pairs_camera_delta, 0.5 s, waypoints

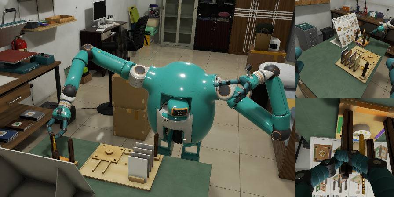R -448 180 1380, -22 91 -36, 98 19 -11, 0, tips 0 -11 144, 12 -7 141, -12 15 147. L 342 -32 1250, -91 36 -20, -35 -41 84, 126, tips 0 75 145, 12 -74 147, -12 -74 147. Base. Camera 873, 4 -91 -40

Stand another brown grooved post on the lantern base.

R: position x=+0 y=+4 z=+1 rotation rx=+0.1 ry=+0.2 rz=-0.2 grip=+1 thumb thumb_x=+0 thumb_y=+3 thumb_z=-2 index index_x=+0 index_y=-1 index_z=-1 middle middle_x=+0 middle_y=-4 middle_z=-2 | L: position x=+0 y=-1 z=+0 rotation rx=-0.1 ry=+0.0 rz=+0.0 | base forward=+0 left=+0 turn_left=+0.0
